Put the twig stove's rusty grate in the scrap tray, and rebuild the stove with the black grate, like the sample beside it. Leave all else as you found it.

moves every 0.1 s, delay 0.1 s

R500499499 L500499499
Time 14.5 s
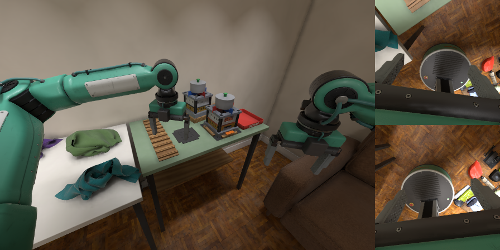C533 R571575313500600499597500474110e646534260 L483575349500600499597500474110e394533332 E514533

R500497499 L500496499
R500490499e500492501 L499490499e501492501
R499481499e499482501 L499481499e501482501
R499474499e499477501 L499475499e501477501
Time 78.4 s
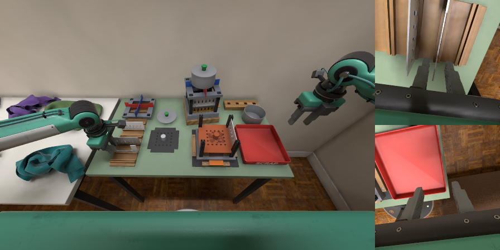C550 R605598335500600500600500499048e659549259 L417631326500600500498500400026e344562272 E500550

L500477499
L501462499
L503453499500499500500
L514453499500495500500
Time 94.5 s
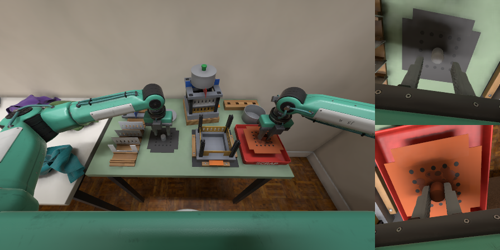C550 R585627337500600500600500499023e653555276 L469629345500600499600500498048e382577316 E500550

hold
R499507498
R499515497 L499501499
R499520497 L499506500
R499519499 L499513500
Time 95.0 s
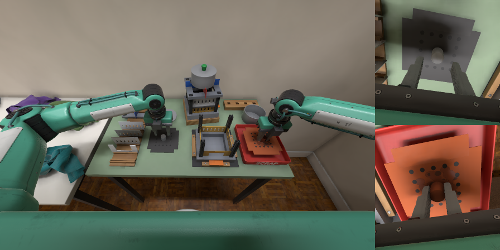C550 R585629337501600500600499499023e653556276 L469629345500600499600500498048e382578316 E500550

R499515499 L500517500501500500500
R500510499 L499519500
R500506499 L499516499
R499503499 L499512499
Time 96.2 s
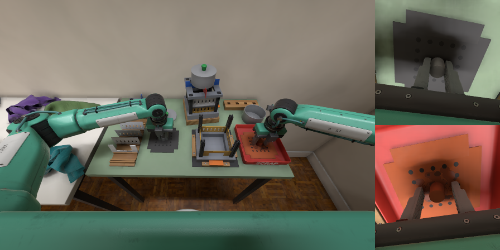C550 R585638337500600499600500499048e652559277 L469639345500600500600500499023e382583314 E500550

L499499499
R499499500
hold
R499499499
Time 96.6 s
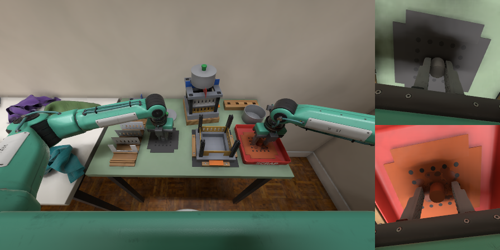C550 R585638337500600500600500499048e652559277 L469639345500600501600500499023e382583314 E500550

hold
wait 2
R499490499 L500488499
R500480499 L500475499e500487504
R500466501 L503459498e503480508
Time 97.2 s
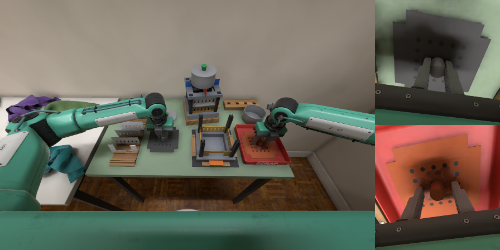C550 R585636337500600500600500499048e652559277 L469636345500600501600500498023e382582314 E500550

R501457503500500500482 L507449497e506477511
R505455513 L515445496e513476515
R509459523 L521447495499500500500e519478517
R513467533 L530452494e528479520
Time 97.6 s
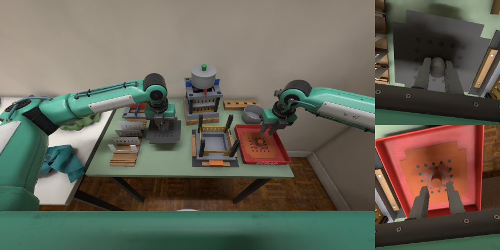C550 R587619341500600500600500499030e653554276 L474616344500600501600500498023e385573319 E500550

R515474538 L536457494e532472521
R517478541 L542463492e536466521
R517479542 L547467491e543471520
R517480542 L549472490e546470518
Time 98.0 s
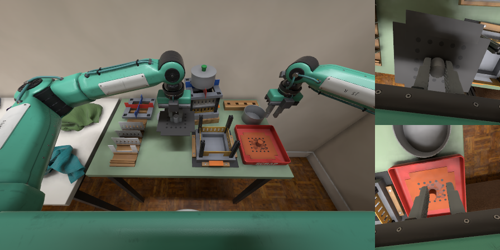C550 R594609358500600499600500499030e650550282 L490599342500600500600500498023e398561327 E500550

R516480542 L550474490e545465513
R515481538e485492522 L549475490e547472510
R513483533 L549477490e550484508
R509486524 L547486491e548489505
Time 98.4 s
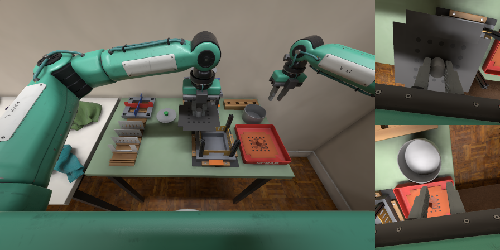C550 R601600375500600499600500499030e643548291 L511588338500600500600500498023e418548333 E500550

R505494513 L543501491e542498503
R502496506 L532518494
L519530496
L507531498
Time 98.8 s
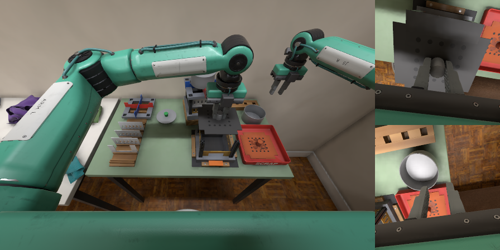C550 R603598381500600499600500499030e640546295 L528591335500600500600500498023e436546335 E500550

L501520499
L499510499
hold
hold
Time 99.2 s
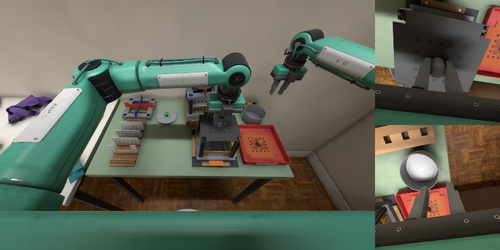C550 R603598381500600500600500499030e640546295 L529599335500600500600500498023e438552335 E500550

L499498498500501500500
hold
L499499499
hold
L498502499
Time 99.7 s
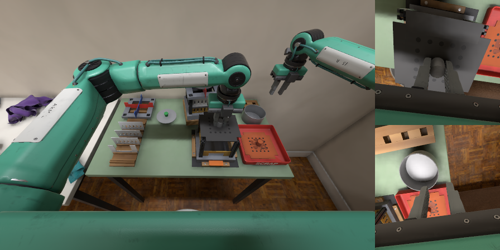C550 R603598381500600500600500499030e640546295 L529599335500600500600500498023e438552335 E500550

L498504499501500500500
L498506499
L499506499
L499507499
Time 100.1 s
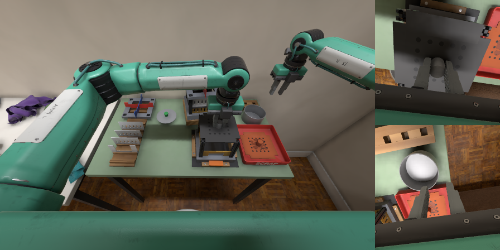C550 R603598381500600500600500499030e640546295 L529602335500600500600500498023e437553335 E500550

L499507499
L499504499
hold
L499499499
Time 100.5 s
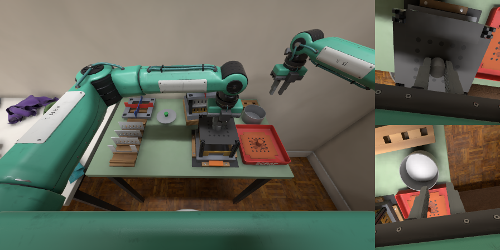C550 R603598381500600500600500499030e640546295 L529604335500600500600500498023e437555335 E500550

hold
L499500499
L499507499
L499516499
L499523499
L499525500
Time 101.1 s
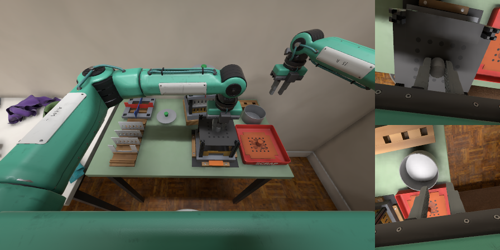C550 R603598381500600500600500499030e640546295 L529607335500600500600500498023e437557335 E500550

L499523499
L499520499
L499514499
L499509499500500500525
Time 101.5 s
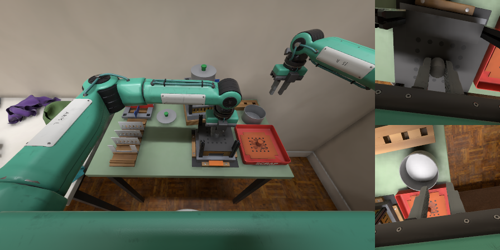C550 R603598381500600500600500499030e640546295 L529618335500600500600500498023e437563334 E500550

L499504499e500499500
L499500499e500498500
hold
hold
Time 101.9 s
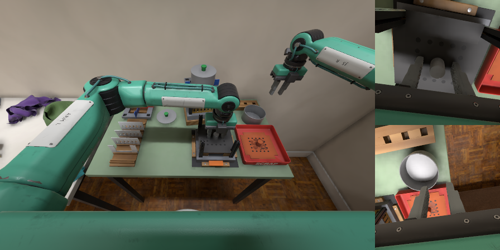C550 R603599381500600500600500499030e640546295 L529621335500600500600500498048e437564334 E500550

hold
L499489499
L498478499501500500478
L496468499501501500500
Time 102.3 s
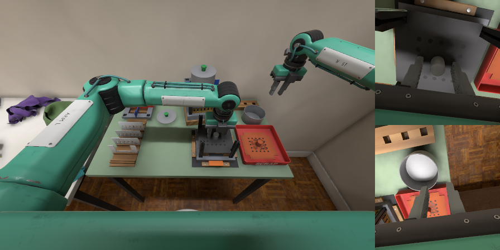C550 R603599381500600500600500499030e640546295 L529619335500600500600500498048e437563334 E500550

L490464499500504500500
L476471502499510500500
Re498500502 L461486504499516500500e463492498
L450495505500520500500
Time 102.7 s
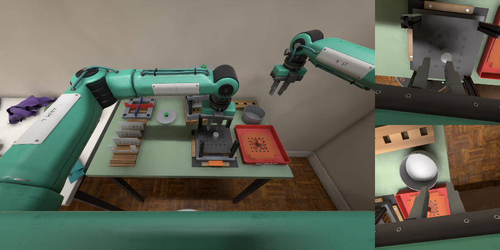C550 R603599381500600500600500499030e640546295 L522607336500600500599500487026e432557335 E500550

R498498499 L446499505500522500500
L446500505500523500500
L446501505499523500500
L446501505499522501500
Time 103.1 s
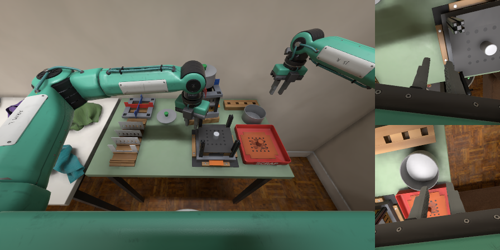C550 R603598381500600500600500499030e640545295 L500606339501600501590499456026e411556332 E500550

L445501505500522501500e451499480
Re499503502 L445500505500523501500e451497478
L445500505500523500500e455500475
L445501506500523500500e455502472
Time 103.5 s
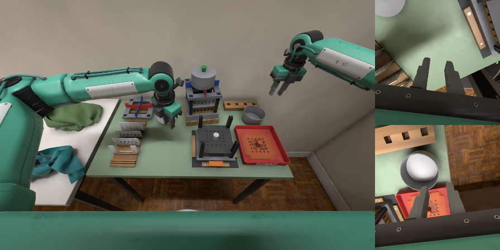C550 R603599381500600500600500499030e641545295 L477607341501600500571500429026e389556323 E500550

L445500507500523500500e457498470
L445501505500523501500
L445500505500523501500
L446500505500523501500
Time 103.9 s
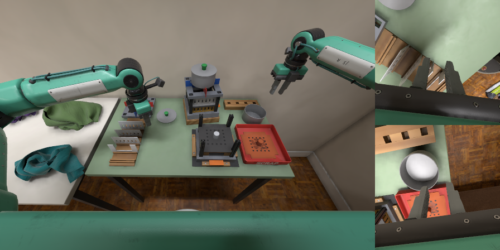C550 R603597381500600500600500499030e641546295 L454606344501600500543500410026e371555310 E500550

L445502505500523500500
L447506505500523500500
L451511505500521501500e477501470
L463522504500516501500
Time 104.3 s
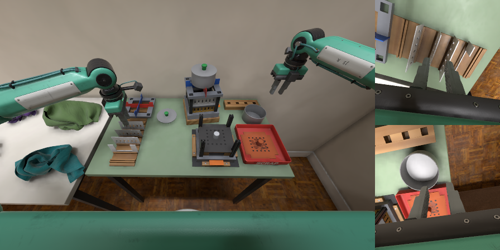C550 R603597381500600500600500499030e641546295 L432608346501600500511500401026e357556295 E500550

L477531503500510500500
L489529501500505500500
L496518500
L499508499
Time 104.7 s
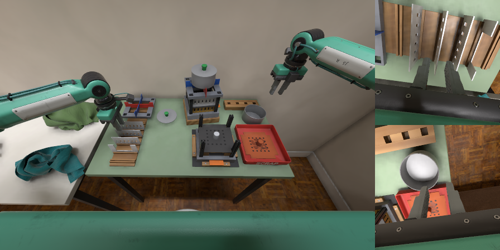C550 R603598381500600500600500499030e641546295 L423620348501600499498499400026e352560288 E500550

L500502498
hold
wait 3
L501499499
hold
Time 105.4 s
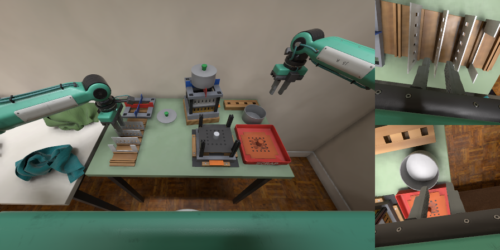C550 R603598381500600500600500499030e641546295 L423621347500600500498500400026e352560288 E500550

hold
hold
L500505499
L500511500
L500516500
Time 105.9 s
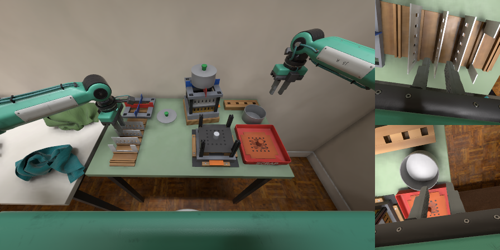C550 R603598381500600500600500499030e641546295 L423621347500600500498500400026e352561288 E500550

L500517500
L500514499
L501509500
L500505499
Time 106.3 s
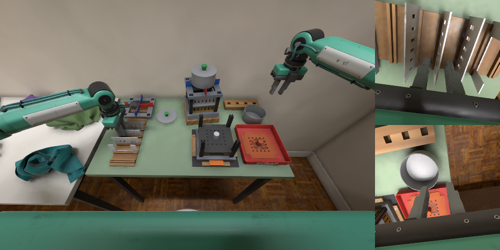C550 R603598381500600500600500499030e641546295 L423629348500600500498500400026e353563289 E500550

L500501499
hold
L500499499500500500474
L500499499
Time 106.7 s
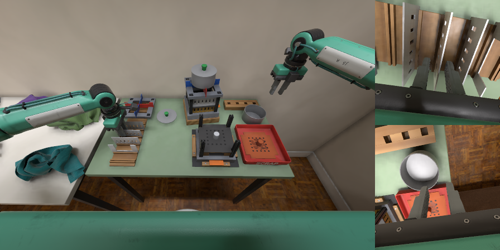C550 R603598381500600500600500499030e641546295 L423630348500600500498500400026e353564289 E500550

hold
hold
hold
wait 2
L500493499
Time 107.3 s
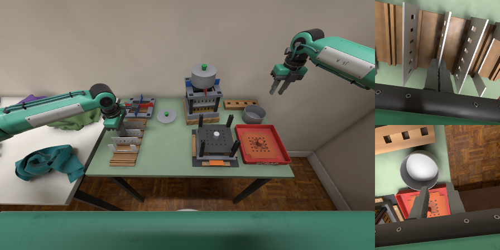C550 R603598381500600500600500499030e641546295 L423630348500600500498500400001e353564289 E500550

L500485499
L501472499e500487502
L505462498500498500500
L514454497500495500500
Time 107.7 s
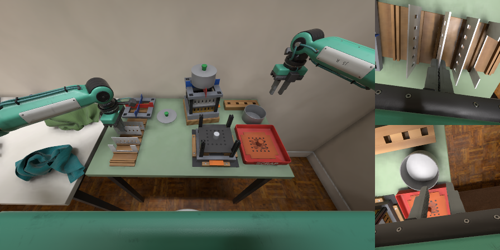C550 R603598381500600500600500499030e641546295 L424622348500600500498500400001e353562289 E500550

L524454495500491500500
L535461494500487500500
L544470493500484500500
L550479492500482500500e529491535
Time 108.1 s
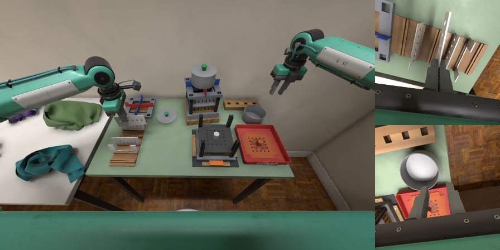C550 R603598381500600500600500499030e641546296 L433606346500600500511500401001e357556295 E500550

L554484491500481500500e533492537
L553487491500480500500e536492535
L553487491500480500500e538493534
L553487491500480499500e541492532
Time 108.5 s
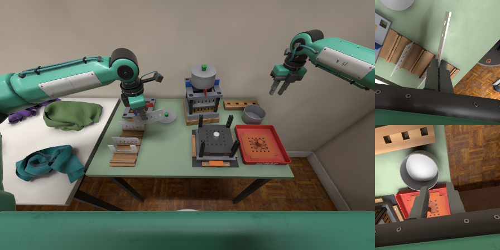C550 R603598381500600500600500499030e641546295 L458599343500600500541500409001e370552309 E500550

L553487491500480499500e544491530
L554487490500480499500e546490528
L553486491500481500500
L553486491500480500500
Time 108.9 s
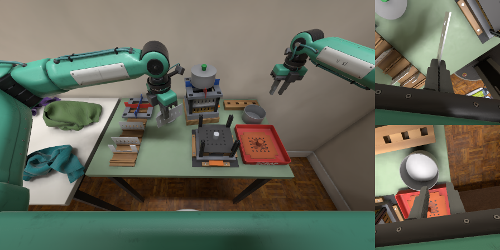C550 R603598381500600500600500499030e641546295 L481593339500600500565500424001e388548322 E500550

L552487491500480499500
L552487491500480499500
L552487491500480499500
L552487491501481499500e550486509
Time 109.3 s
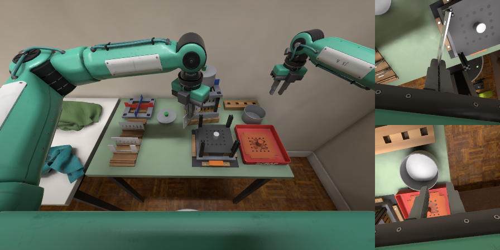C550 R603598381500600500600500499030e641546295 L504588336500600499585500447001e410543331 E500550

L552487491501481499500
L552486490500480500500
L552487490500480499500
L551491491501481499500
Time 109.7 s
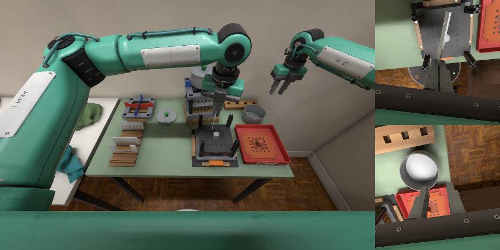C550 R603598381500600500600500499030e640546295 L526582333500600499596500473001e432537334 E500550

L547498492501482499500
L535513494500487499500
L521525497500492499500e521510499
L509525498500496499500
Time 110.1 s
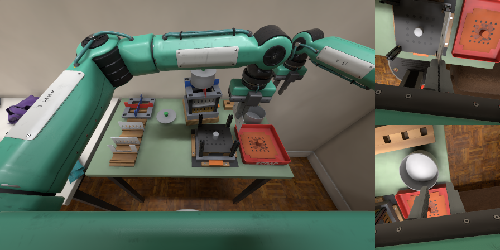C550 R603598381500600500600500499030e640546296 L543583330500600499600500494001e451536332 E500550

L502517499
L499509499501500500500
hold
hold
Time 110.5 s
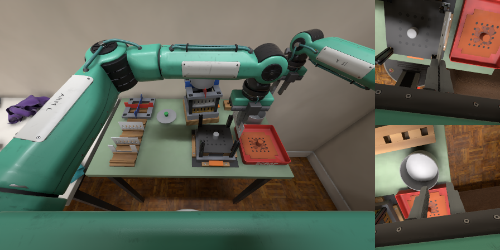C550 R603598381500600500600500499030e640546295 L546592330500600500600500498001e453539332 E500550

hold
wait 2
L498499499
hold
L498499499
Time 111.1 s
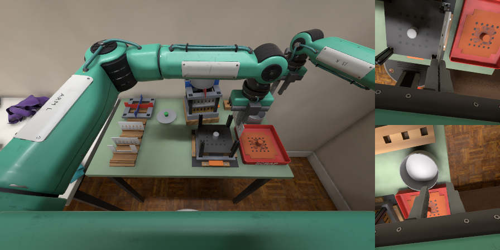C550 R603598381500600500600500499030e640546295 L545592330500600500600500498001e453539332 E500550

hold
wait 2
L499502498
L499504498501500500500
L499505499
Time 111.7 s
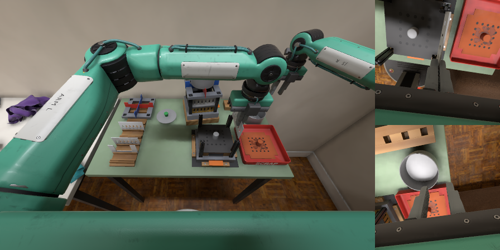C550 R603598381500600500600500499030e640546295 L545593330500600500600500498001e453540333 E500550

L499506499
L499508499
L499509499
L499506499
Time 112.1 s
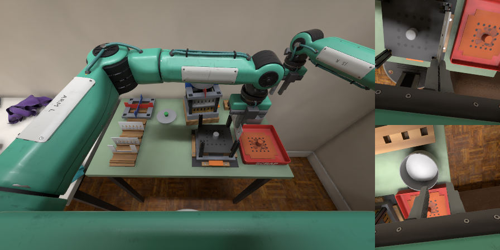C550 R603598381500600500600500499030e640546295 L545596330500600501600500498001e453541333 E500550

hold
hold
hold
L499505499
L499513499
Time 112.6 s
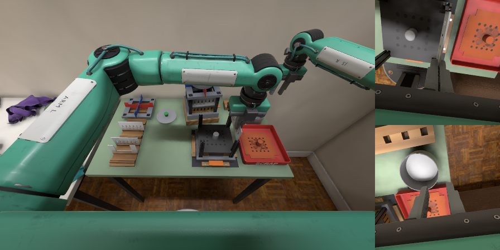C550 R603598381500600500600500499030e640546295 L545597330500600501600500498001e453542333 E500550

L499520499
L499524500
L498524499
L499520499
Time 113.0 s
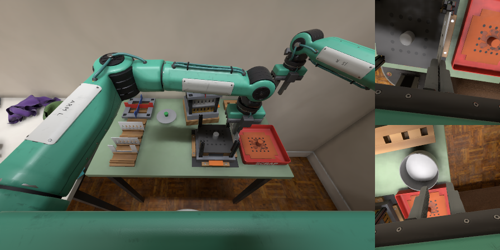C550 R603598381500600500600500499030e640546295 L545605330500600500600500498001e453547333 E500550

L499514499
L499509499500500500525
L499504499
hold
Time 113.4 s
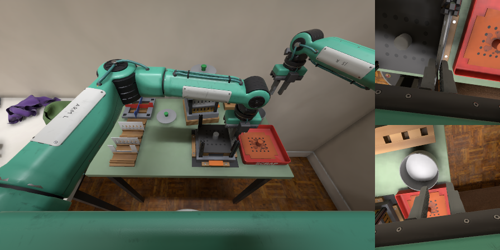C550 R603598381500600500600500499030e640546295 L545612330500600500600500498019e453551333 E500550

hold
hold
hold
L499489499e499493500
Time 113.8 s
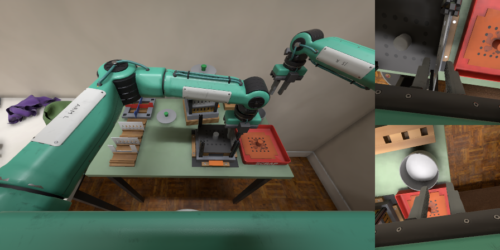C550 R603598381500600500600500499030e640546295 L545613330500600500600500498026e453551333 E500550

L498478499e499486499
L496467499500501499500e498481499
L491465498500503500500e491485500
R499496500501500500500 L477471499500507500500e479487502
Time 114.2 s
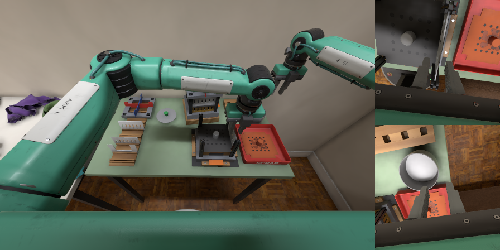C550 R603597381500600499600500499030e640546295 L544602330501600500600499497026e452545333 E500550

L462486497500512500500
L452497497500516500500
L448500498500519500500
L445503498500519501500
